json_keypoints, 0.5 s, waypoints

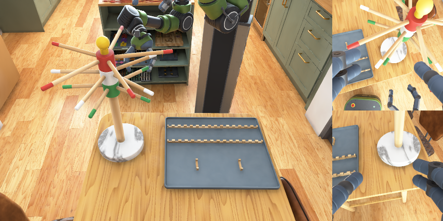R 523 -242 1165, 79 21 -57, 26 -97 0, 65, tips 0 -42 145, 12 41 146, -12 41 147. L 600 -147 1468, 57 -3 -82, 2 -100 5, 70, tips 0 44 145, 12 -43 147, -12 -43 147. Base. Camera 1294 175 1762, -67 -26 -69, -36 93 0
{"right": {"points": [428.0, -267.6, 1234.1, 511.8, -201.0, 1165.0, 534.0, -283.3, 1165.3], "thumb": [0.0, -41.8, 145.1], "index": [11.5, 40.5, 146.4], "middle": [-11.5, 40.6, 146.8]}, "left": {"points": [530.9, -143.4, 1566.7, 600.4, -191.5, 1470.5, 598.9, -102.1, 1466.3], "thumb": [0.0, 44.0, 145.4], "index": [11.5, -42.5, 146.7], "middle": [-11.5, -42.7, 146.7]}, "base": [0.0, 0.0, 0.000]}

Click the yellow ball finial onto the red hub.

{"done": true}
